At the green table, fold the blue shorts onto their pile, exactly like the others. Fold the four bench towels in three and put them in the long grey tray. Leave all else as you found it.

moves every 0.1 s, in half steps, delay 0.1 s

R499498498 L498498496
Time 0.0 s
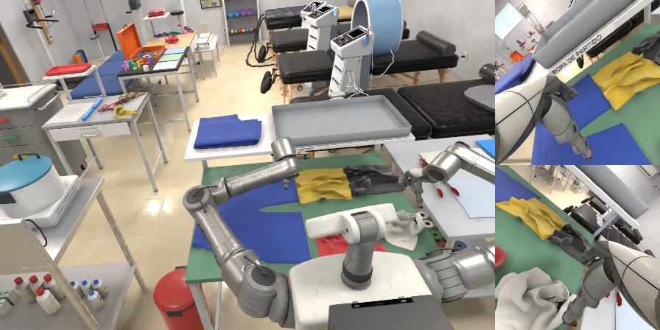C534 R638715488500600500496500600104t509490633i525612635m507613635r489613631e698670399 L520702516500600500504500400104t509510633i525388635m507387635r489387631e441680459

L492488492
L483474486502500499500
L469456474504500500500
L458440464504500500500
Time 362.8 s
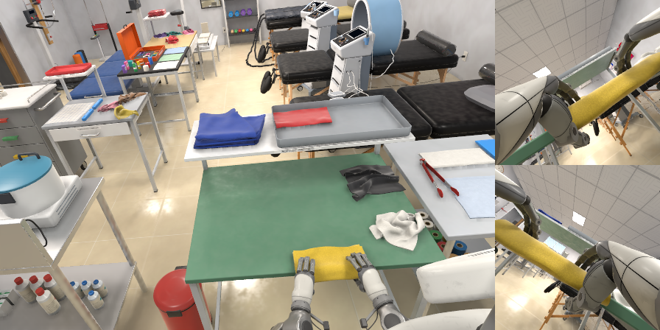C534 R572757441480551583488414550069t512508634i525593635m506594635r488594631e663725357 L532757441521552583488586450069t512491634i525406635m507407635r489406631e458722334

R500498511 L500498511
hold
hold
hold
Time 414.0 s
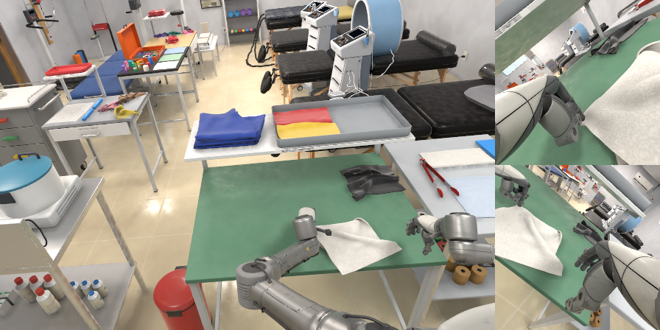C534 R627730444499600506490494599069t512508634i525594635m507594635r489594631e712698385 L541751494506596528481528406000t523452587i520457631m506453581r489456572e487688384

R489498520493506499500 L492504545498500501500
R490498517493506499500 L493504538
R493498514496504500500 L496504530
R496498506498502501500 L499504518
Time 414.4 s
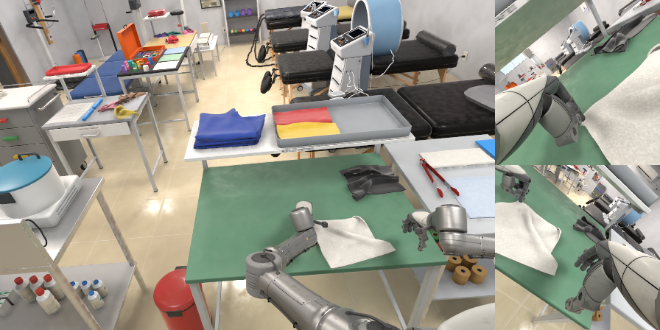C534 R625730448500600500494500600069t512508634i525594635m507594635r489594631e708697389 L540751502506596527481527406000t523452587i520457630m506453581r489456572e493686389

R498498501498502501500
hold
hold
Li498495502
hold
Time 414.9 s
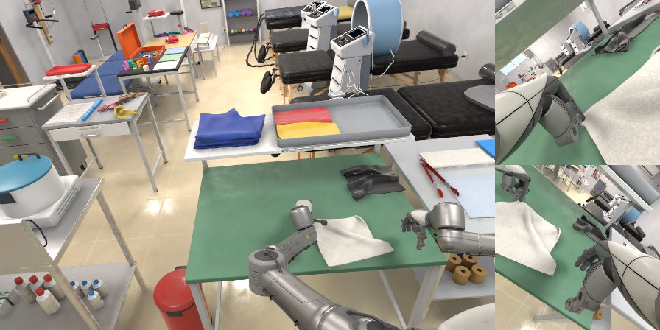C534 R625730448500600500495500600069t512508634i525594635m507594635r489594631e708697389 L540751503506596527481527406000t523452587i520457630m506453581r489456572e494686390

hold
R502500499 Li498495502
hold
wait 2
L498484496i499496502
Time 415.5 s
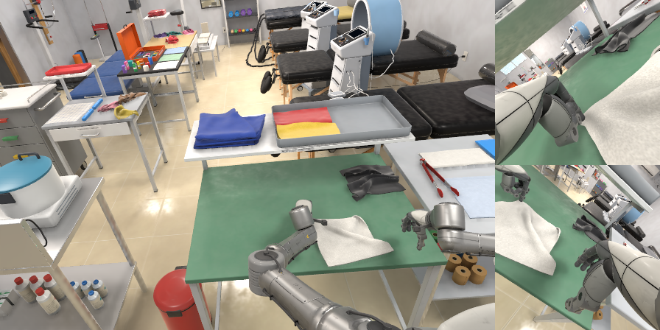C534 R625730448500600500495500600069t512508634i525594635m507594635r489594631e708697389 L540751503506596527481527406000t523452587i520456631m506453581r489456572e494686390

L499462494
R497500499500498500500 L501442487498498501500
R495500498500494500500 L506434473494498501500i499497502e474442505
R488502499499492498500 L513438450490496502500i499496502e466436498
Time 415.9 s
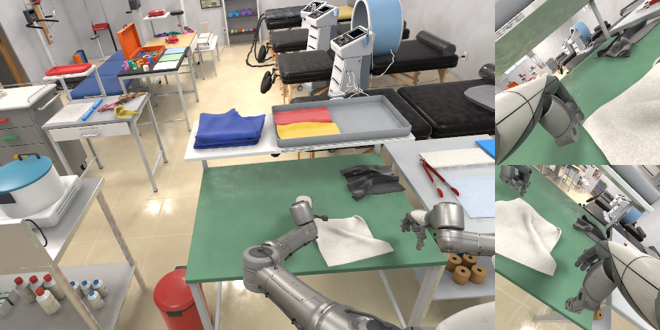C534 R625730448500600499493501600069t512508634i525594635m507594635r489594631e708697389 L541742500505597525482526405000t523452587i519451633m506453581r489456572e489678389

R480504500499492498500 L519448430487496501500
R473508503498490501500 L523460413486494502500
R471508504498490501500 L525472408486494502500
R475506502498490501500 L525484410486496502500
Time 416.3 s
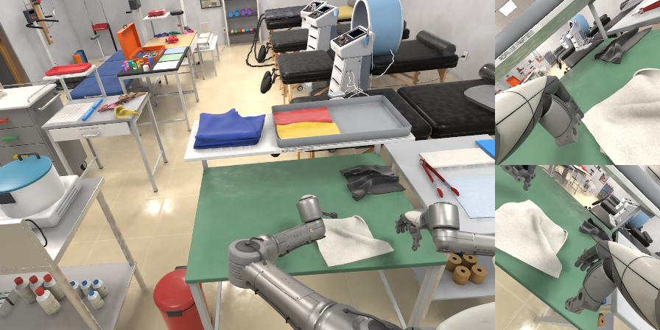C534 R620732449500600498486502599069t512508634i525594635m507594635r489594631e704697391 L545733484503598518486518403000t523452587i519449634m506453580r489456572e480670385

R478506501500492500500 L525494414483496501500e486480493
R478506501498492501500 L524500417483494501500e489482494
R479506503498490501500 L524500417486494502500e491488495
R479506503497490499500 L523502415486496502500e494492496
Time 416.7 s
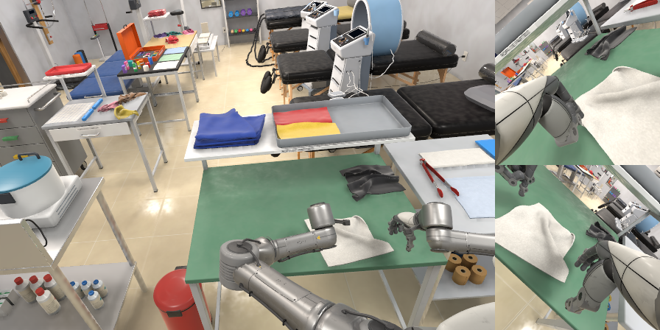C534 R615734450501600496480504598069t512508634i525594635m507594635r489594631e701697393 L550732466502600508490508401000t523452587i519449634m506453580r489456572e476667383

R478506501500492500500 L525504414486496502500
R478504501500492500500 L526508412486496502500
R481506502498492501500 L525512414486496502500
R486504502498492501500 L521512429488496503500
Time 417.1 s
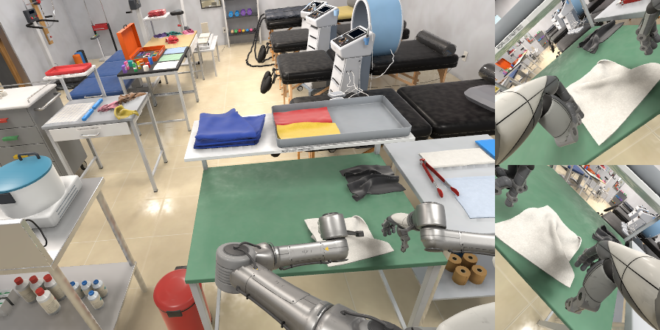C534 R610735451501600495474505596069t512508634i525594635m507594635r489594631e698697395 L555734448501600499493499400000t523452587i519449634m506453580r489456572e474667381

R489502500500494500500 L516510447490496502500e503504503
L508506470e504498505
hold
hold
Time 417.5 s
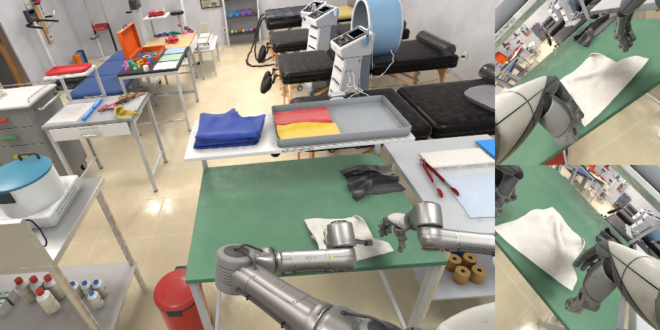C534 R609736451502600495471505596069t512508634i525594635m507594635r489594631e697697395 L556736441500600495495495400000t523452587i519449634m506453580r489456572e475668381

hold
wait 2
L504498498
R501498497
hold
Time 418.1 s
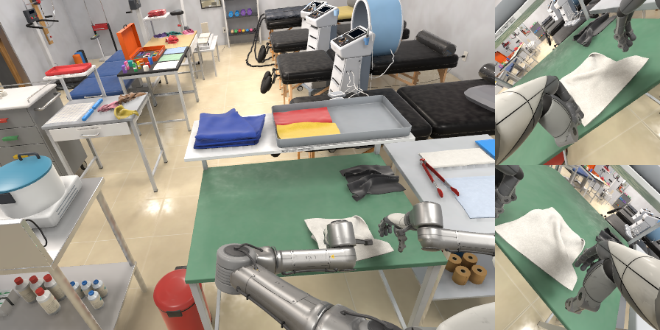C534 R609736451502600495471505596069t512508634i525594635m507594635r489594631e697697395 L557736441500600495494495400000t523452587i519449634m506453580r489456572e475668381

hold
Lt500500502i500497501
Lt498501516i499482504m500499512r500501505
Lt493517540i500467505m499487534r500499526
Lt488546543i502450500m499456549r498471553
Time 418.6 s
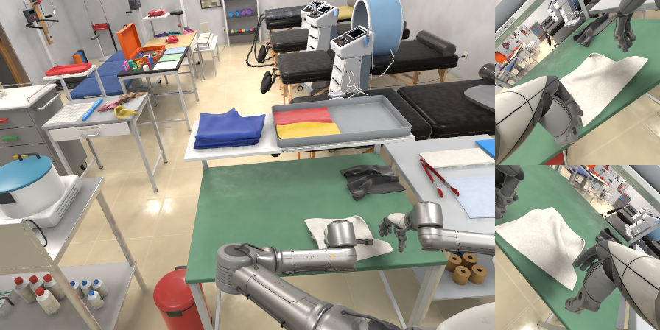C534 R609736451502600495471505596069t512508634i525594635m507594635r489594631e698697395 L557736441500600495494495400000t520455607i518431639m506452597r489459582e475668381

Lt489552527i507457497m500444539r498441551
Lt493538506i505475496m501457517r500435527
Lt497517498i504489497m501478501r502465505
Lm501488499r501485498
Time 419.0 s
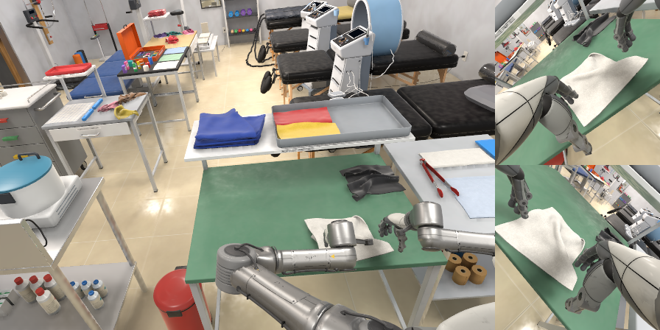C534 R609736451502600495471505596069t512508634i525594635m507594635r489594631e698697395 L557736441500600495494495400099t509508634i524390636m506395635r488393632e475668381

Li501497499r501494499
R501502497 L502502499t500497500i500500499m500507500r500502500
R501506497498500501500 L502508499t501493500i500503499m500513500r500509500
R499514498e496500502 L502514499498500501500t501491500i500506499m500512500r500512500
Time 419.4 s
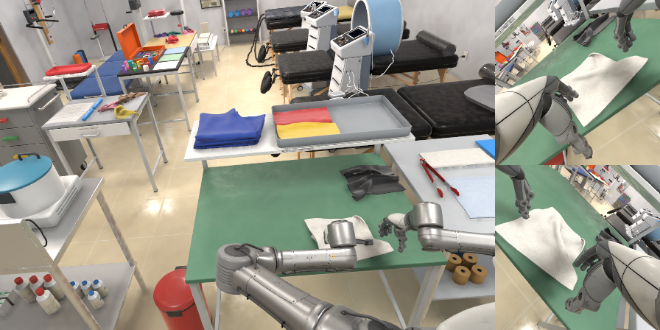C534 R609737451501600495471506596069t512508634i525594635m507594635r489594631e698698395 L557737441500600495494495400094t509506634i524393637m507397635r489394632e475669381

R499520498497500499500 L500518500497500499500t502490500i500507499r500511500
R498522496497500499500 L500522500497500499500t501494500i500508499m500505500r500505500
R498524496497500499500 L500524500498500501500t501494500i500505500m500504500r500505500
R501522497 L500522500498500501500t501495500i500505500
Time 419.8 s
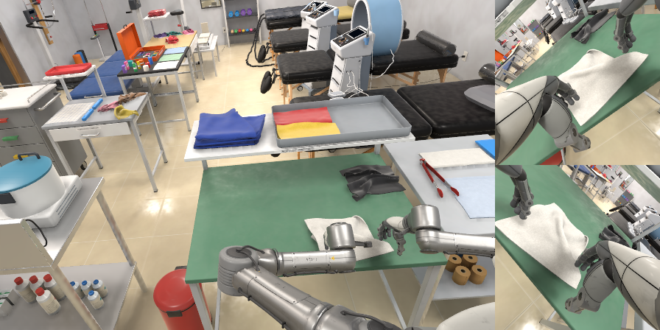C534 R608741450502600493471508595069t512508634i525594635m507594635r489594631e697699395 L557741441500600493494493400076t511496634i524403635m507405635r489404631e476671381

R501516497497500499500 L500518500498500501500t500495500r500502500
R501510497 L502510499t500490500i500506500m500503500
Lt500498500i500501500m500501500
L499498498500500500500t500502500
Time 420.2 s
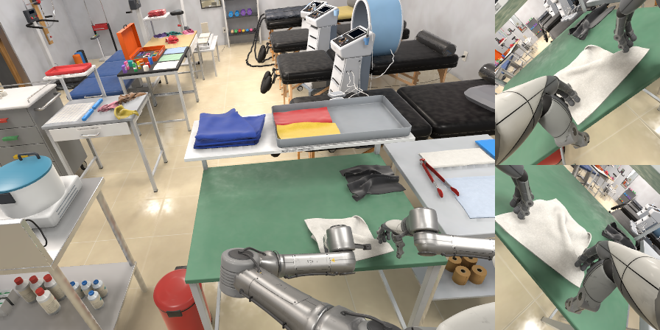C534 R609744450503600491471509595069t512508634i525594635m507594635r489594631e696700394 L557744442499600492494492401064t512488634i524408635m507407635r489406631e477673382

Lm500499500
hold
R501500497 L502500499
R501504497 L502504499
R499510498 L501510497
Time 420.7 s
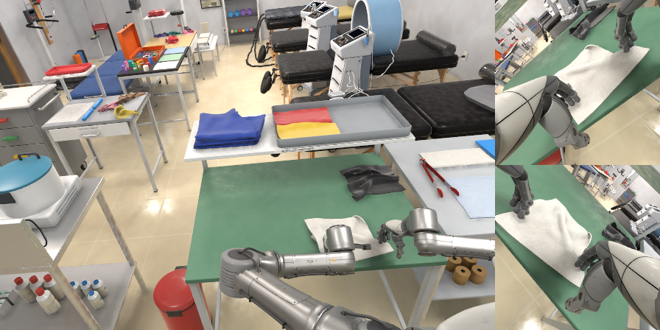C534 R609744450503600491471509595069t512508634i525594635m507594635r489594631e696700394 L557744442499600491494491401069t512492634i524406635m507407635r489406631e477673381

R500514500 L501514497498500501500
R500516500498500501500 L501518497
R501518497 L499518498497500499500
R501516497 L499516498
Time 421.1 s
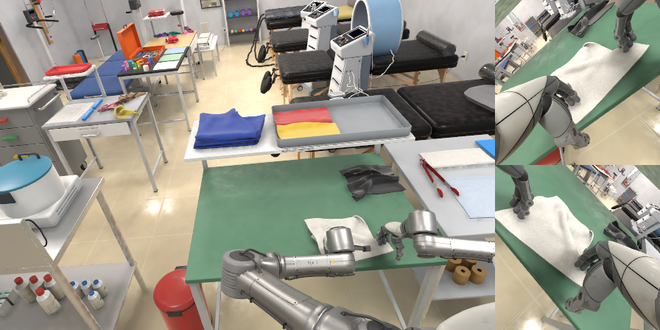C534 R608748450502599490471510595069t512508634i525594635m507594635r489594631e696702393 L557748441499600490494490401069t512492634i524406635m507407635r489406631e477675381

R501512497499500498500 L500512500
R501508497 L502506499
Li501500500
R502508499
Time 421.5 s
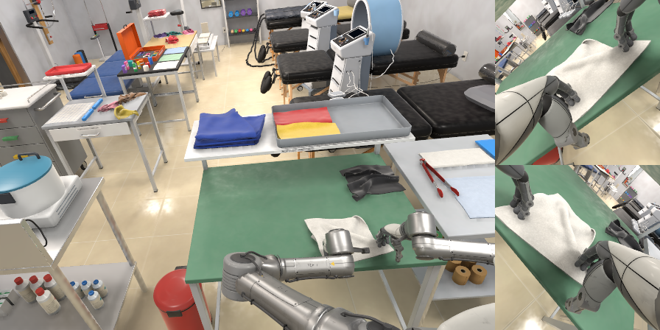C534 R608749450503600491471510595069t512508634i525594635m507594635r489594631e695702393 L557750442500600490494490401069t512492634i524407635m506407635r489406631e478676381

hold
Ri500500501m500500501 Lm500499501
R501508493500500500500 L502504495500500500500
R502508486503502501500m500501501 L501506493504502500500m500498501
R503510477505504502500i500501500 L501508487509504500500i500499500e493510490
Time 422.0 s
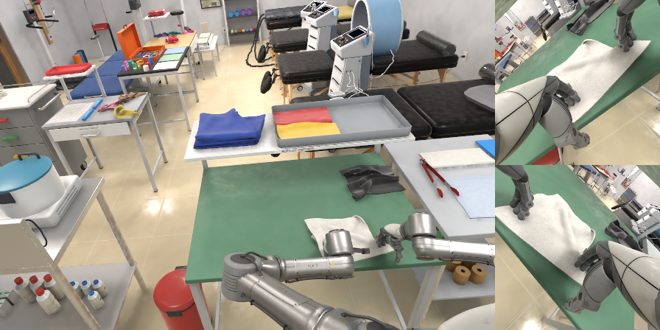C534 R608749450502600493471508595069t512508634i525594636m506593636r489594631e696703392 L557750441500600491494491401069t512492634i525407635m506407635r489406631e477677380

R503512468510504502500i500499500 L501510482513504499500e491514484
R502514466515504504500 L500510480514504498500
R502514466518502505500i500498500m500499500 L499512478517506499500
R504514470518502505500m500498500 L498514481521506497500m500501500
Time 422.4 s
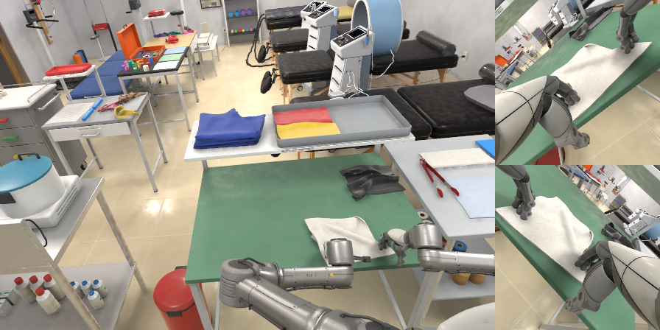C534 R609751445499600503474497596071t512508634i525595636m506596636r489594631e699709385 L557751439500600502491502400071t512492634i525405635m506404636r489406631e475681376

R503516472520502504500 L497514484521504497500i500501501m500502500
R503516472520502506500i500498500m500497500e513528466 L497514484521504497500m500503500
R501516473520502506500 L497516484523506497500i500502500
R503516477520502506500m500496500 L500516485523506497500m500504500
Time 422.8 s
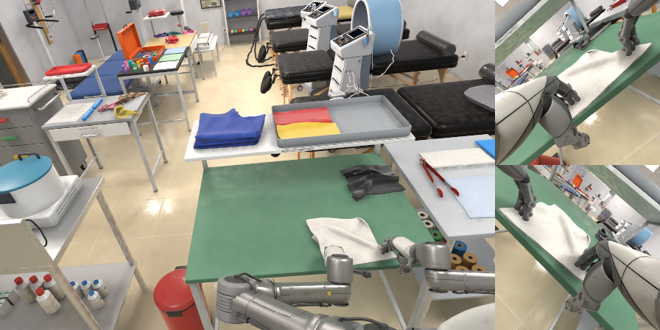C534 R609753440495598519476480595070t512508634i525594636m506596635r489594631e702715378 L556753437502598519488519403071t512492634i525405636m506404635r489406631e472689368

R504516479522502505500i500498500 L498514486523504497500i500503500
R504516480521502504500m500496500 L501514487522504495500m500504500e496532467
R503516481521502504500m500495500 L501514487523504497500m500504500e497530469
R501516482520500506500 L499516487523502497500m500504500
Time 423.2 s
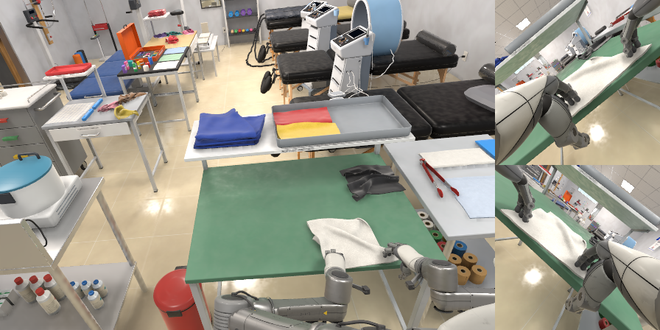C534 R609755437492593535478464591070t512508634i525594635m506595635r489594631e703721369 L556755435506593536486536408070t512492634i525406636m506405635r489406631e470695361

R501516482520500506500 L500514489522502495500
R503514481522502505500 L500514489522504495500m500504500
R501516482522502505500m500495500 L500514489523504497500
R502516484522500505500i500497500e502516471 L500514489523502497500
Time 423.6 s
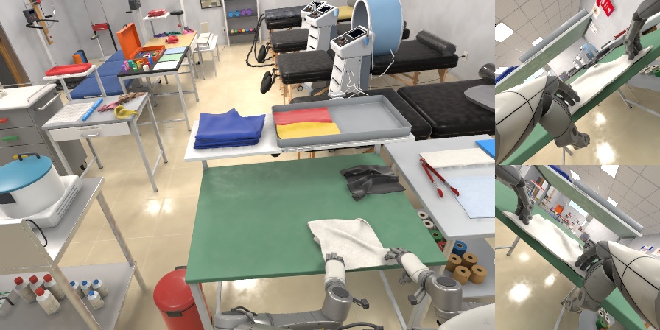C534 R609757434489586550481448583070t512508634i525594635m507594635r489594631e704727360 L556757434509586551485552416070t512492634i525406636m506406635r489406631e470702354

R502516486522500505500e502514475 L500514491523502497500
R502514490520500504500e499512478 L500514491520504496500
R500512491515500504500m500495499e496510482 L499512494515504495500m500504500
R501510493508500503500i500496500 L500508496510502498500i500503500
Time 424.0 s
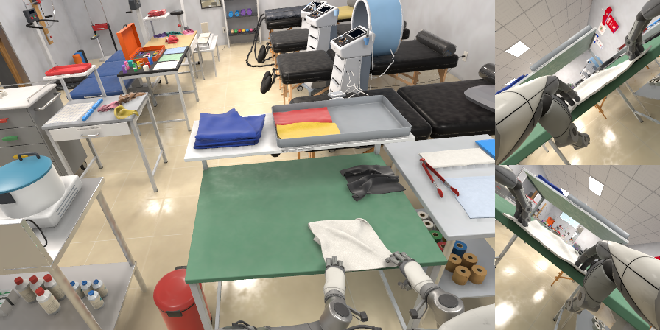C534 R609758433486576563483435574070t512508634i525595635m507594636r489594631e704729356 L556758433513576564485565425070t512492634i525406636m506405635r489406631e471707349

hold
L501504497
Ri500495500 Li500503499
Rm499494500 Lm501506499
R502506495500500500500 L500504496500500500500
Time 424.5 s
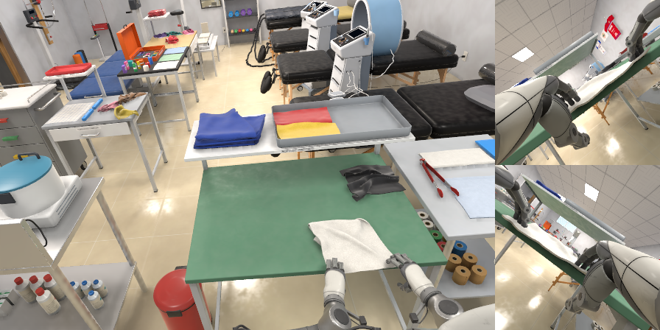C534 R609759432485574566484433572070t512508634i525595635m507594635r489594631e704729355 L556759433513574566485568428070t512492634i525406635m506405636r489406631e471708348

R502506490505500502500i500495500 L501506493504500498500
R501508488505500502500i500495500 L502506490504500498500i499503501
Ri500495500m500494500 Lm499505500
hold
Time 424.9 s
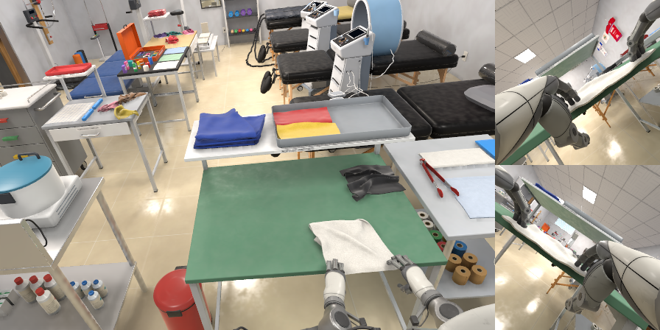C534 R609759431484571568484430570070t512508634i525594635m506594635r489594631e704730353 L556759432514572568486570430070t512492634i525406635m507406635r489406631e472709347

hold
R500498500m501494500 L499498498m500506500
R500492500 L498490501500500500500
R501488502505500502500 L499488503506500499500e498494505
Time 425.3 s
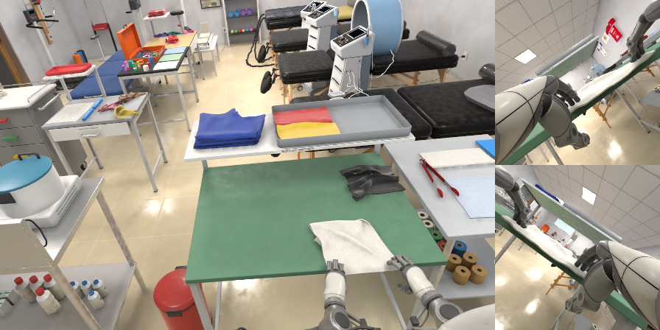C534 R609758431484572568484430570067t512508634i525591635m507591635r489594631e704730354 L556758432514572568486570430067t512492634i524408636m507409635r489406631e471709347

R501488502512498503500i499498501m500497500 L501488502513502499500i501500500m499502500
R499492507517498503500i500502501m500502500 L505490506518504496500i501498500m500498500
R496492515520496504500i500504500m500504500 L510492513520504496500m500496500
R495494524520496504500m500504500 L513496518518502496500i500498500m500496500
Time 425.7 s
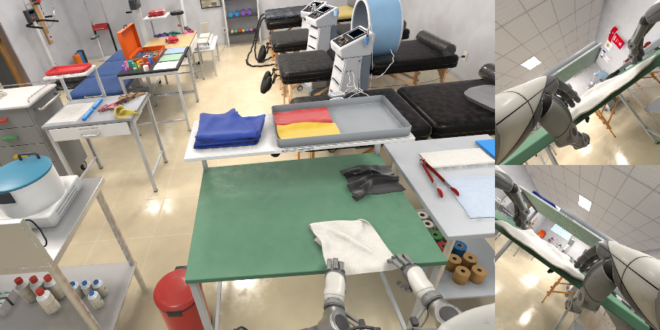C534 R608756433482563575485422561067t512508634i525592636m507591635r489594631e703730354 L557756434517563576486578439067t512492634i525408636m506409635r489406631e473709348

R495498528518498505500m500503500 L513498525518502496500
R494500527515498504500 L511498524515502495500
R494498520511498504500 L510498517512502497500
R498498510505498502500 L507498510
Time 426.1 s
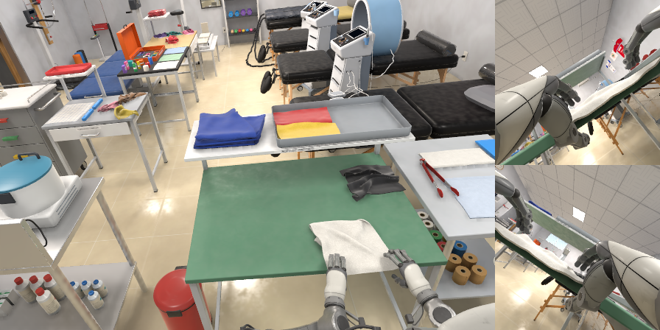C534 R607756439479554582487416552069t512508634i525593635m507594635r489594631e701730358 L560756439520554582488584448069t512492634i525407636m506407635r489406631e477712351

R501498502
hold
hold
R501498497t500502500i500498500m500498500r500498500 L501498497t500497500i500501500m500502500r500502500
Rt501505500i500495500m500495500r500495500 L500496496t501494500i500504500m500505500r500505500
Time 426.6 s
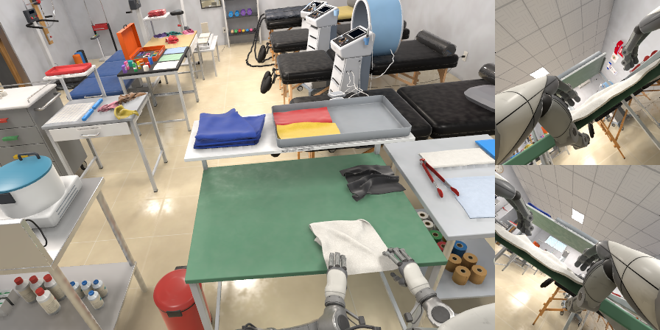C534 R607755440478553582487415552068t512509634i525593635m507593635r489594631e701729358 L560756440520553582488585448068t512491634i525407636m506407635r489406631e477712351

R502496495i500495500r500495500 Lr500505500
Rt501504500i500495500m500495500r500495500e501498506 L498496496t501495500i500504500m500505500r500505500
R502496495t501504500i500495500m500495500r500495500 L498496496t501496500i500505500m500505500r500505500
Rt501504500i500495500m500495500r500495500 L500496496t501496500i500505500m500505500r500505500
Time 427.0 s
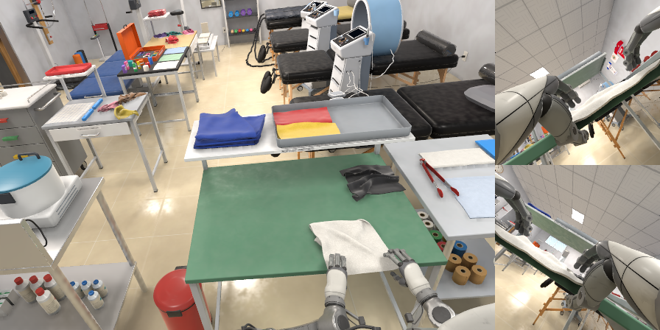C534 R607755439478553582487415552056t513514634i525586635m507587635r489587631e702729359 L560755439520553582488585448055t513485634i525412636m506414635r489413631e476712351

R503496497t501504500i500495500m500495500r500495500 L500496496t501496500i500505500m500505500r500505500
R503496497t501504500i500495500m500495500r500495500 L500496496i500505500m500505500r500505500
R502496495t501504500i500495500m500495500r500495500 L500496496t500497501i500505500m500505500r500505500
Rt501504500i500495500m500495500r500495500 L500496496t500497501i500506500m500505500r500505500
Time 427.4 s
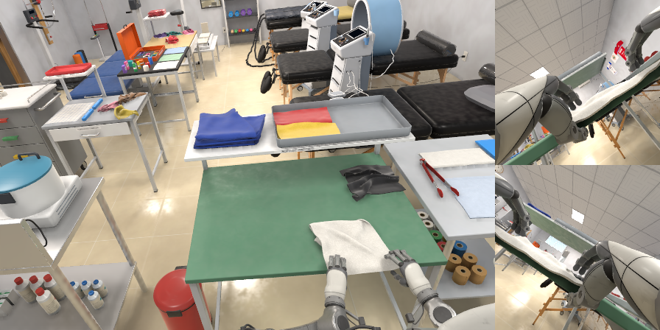C534 R607755439478553582487415552044t513519634i525580635m507580635r489580631e702729358 L560755438520553582488585448045t513480634i525419636m506420635r489420631e476712350

R500496496t501504500i500495500m500495500r500495500 L500496496t501496500i500506500m500505500r500505500
R502496495t501504500i500495500m500495500r500495500 L498496496t501495500i500506500m500505500r500505500
Rt501504500i500495500m500495500r500495500 L498496496t501495500i500506500m500505500r500505500
R502498495t501504500i500495500m500495500r500495500 L500496496t501496500i500506500m500505500r500505500
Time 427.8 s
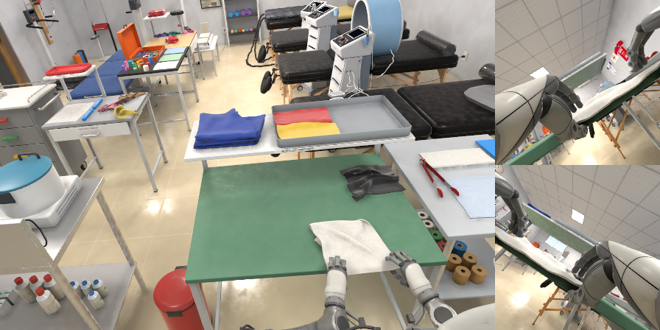C534 R607754438478553582487415552033t514524634i525573635m507573635r489574631e702729358 L559754438520553582488585448032t514475634i525427636m506427635r489426631e476712350

Rt501504500i500495500m500495500r500495500 L500496496t501495500i500506500m500505500r500505500
R500498496t501504500i500495500m500495500r500495500 L499498494t501495500i500506500m500505500r500505500
R500496496t501504500i500495500m500495500r500495500 L499498494t501495500i500506500m500505500r500505500
R502496495t501504500i500495500m500495500r500495500 Lt501495500i500506500m500505500r500505500
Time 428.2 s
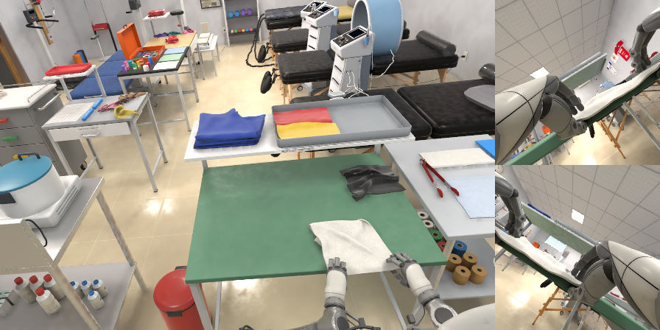C534 R607754437478553582487415552021t515529634i525567636m507567635r489567631e703729357 L559754437520553582488585448019t515469634i525435636m506434635r489433631e475712349

Rt501504500i500494500m500495500r500495500 L500496496t501495500i500506500m500505500r500505500
R502498495t501504501i500494500m500495500r500495500 Lt501495500i500507500m500505500r500505500
Rt501504501i500494500m500494500r500495500 L500498496t501495500i500507499m500505500r500506500
R502498495t501505500i500493499m500494499r500495500 L499498494t501495500i500508499m500505500r500506500
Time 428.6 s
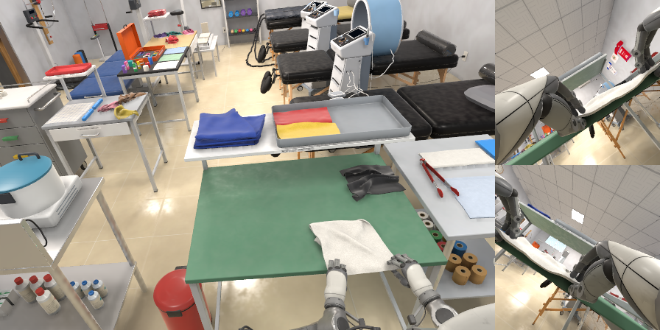C534 R608754437478553582487415552011t516534635i525561636m507561636r489561631e703729357 L559753437520553582488585448007t516463634i525441636m506439636r489439632e475712349

Rt501506499i500493499m500494499r500495500 Lt501495500i499508498m500506499r500506500
R500500496t501506500i499493499m500493499r500494500 L500500496t501495500m500506499r500506500
Rt501506500i499497499r500494500 Lt501493500i499503499m500507499r500506499
Rt501507500i499498499m499497499 Lt501497499m500507499
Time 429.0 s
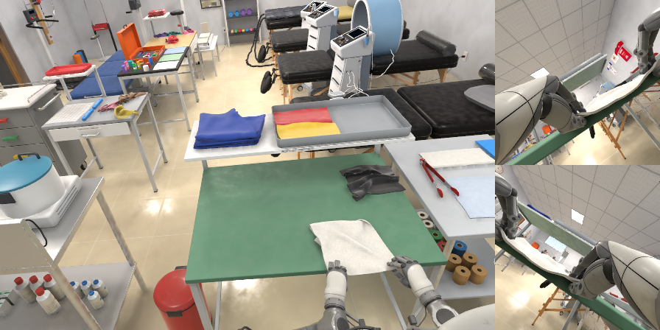C534 R608753436478553582487415551005t516537636i526557637m507558637r489555632e703729357 L559753436520553583488585449003t516461636i526443636m506442637r489445632e475711349

Rt501506499i499496499m499496499 Lt502483494i497511496m500507496r500504499
Rt502520493i498487495m499492496 Lt504469487i495520492m499511494
R502502499500500500500t504533486i495480491m499487494 Lt505459480i493525488m499514492
Rt506541480i493475488m499485492 L499504498t505460480
Rt505540480 Lt505461480
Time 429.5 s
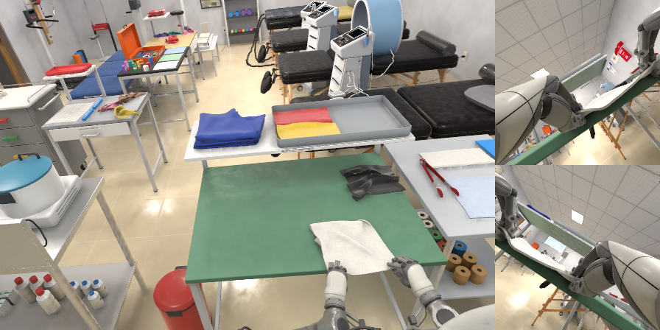C534 R608753436478553582487415551000t517540635i528556636m507556637r489553632e703729357 L559753436520553583488585449000t517460635i525444636m508443637r489446633e474711349

Rt505538481 Lt505461481
Rt505538480 Lt505461481
Rt505538481i492475488 Lt505461481
R501500497497500497500t505538481 L501498497496500502500t505461480
R501494497494500496500t505538481 L501492497494500501500t505461480e494488505
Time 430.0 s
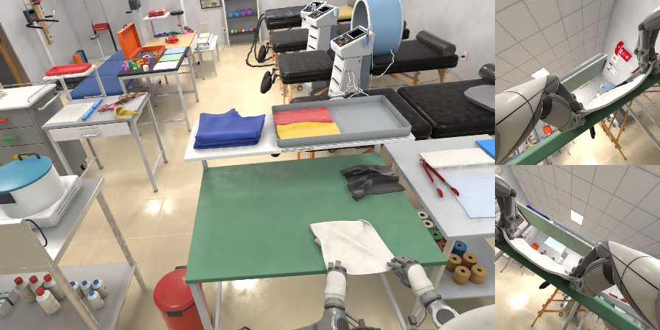C534 R608752436478553582487415551000t517541635i527557637m510556636r489553632e703729357 L559753436520553583488585449000t517459635i526444636m509442637r489446633e474711349

R501482497489500496500t505538481 L501480497490500502500t505461480
R502468499488500497500t505538481 L501466497488500503500t505461481
R503456501483502497500t505538481e509490511 L500454500485500505500t505461481
R502450504480502496500t505538481m496486493 L500448504480498504500t505461480
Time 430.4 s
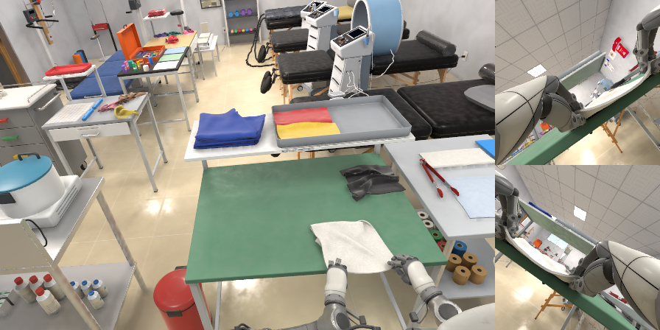C534 R608748436480559578485420558000t517541635i527556636m510556636r489552632e705728357 L559748436519559578486580442000t517460635i526445636m509442637r489449632e471707349

R499444507480502494500t505538481 L501444508478498505500t505461480e482462519
R500440509478502495500t505538481 L502440510478498505500t505461480e484456529
R499434512476504495500t505538481 L500434511478496505500t505461481e487450534
R499432512477504493500t505538481 L500432511476496506500t505461481e488444538
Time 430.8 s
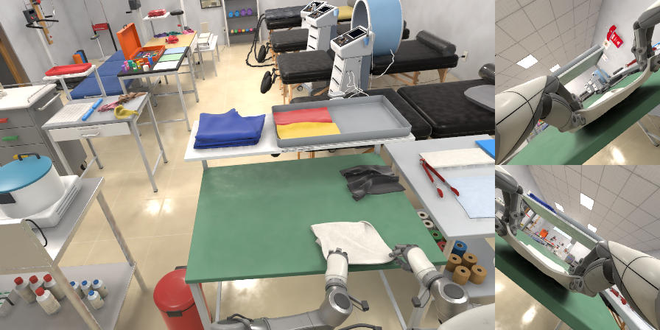C534 R608737438483572567483431570000t517541635i527556636m510556636r489552632e705724364 L559737437515572568485569430000t517460635i526445636m509442637r489449632e467698354

R500430509477504493500t505538481 L501430508476498506500t505461480e492440541
R500430504478502495500t505538481 L502430505476498506500t505460480e490436542
R500430500478502495500t505538481 L503430501478496505500t505460480e495436542
R501428497480504494500t505538481 L501430497480496504500t505460480e497434538
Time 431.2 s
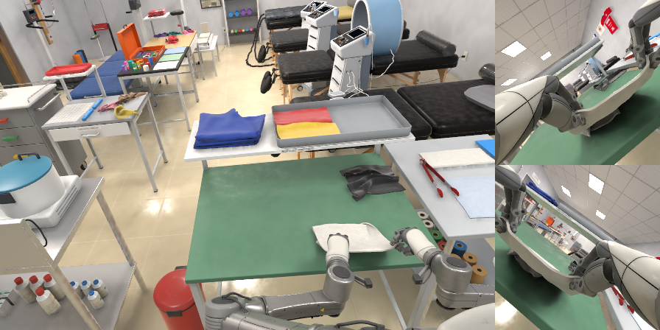C534 R608723439487583554482444581000t517541635i527555636m509555636r489552632e702718375 L558723439511583554483556419000t517460635i526445636m509442637r489449632e466684363

R499426494480504496500t505538481 L501428493480498504500t505460480e498430534
R500426491480502496500t505538481 L501426493480498504500t505460480e499426533
R502426490480502494500t505538481 L502426490480498504500t505460480e501422532
R502426490480502494500t505538481 L502426490480496504500t505460480
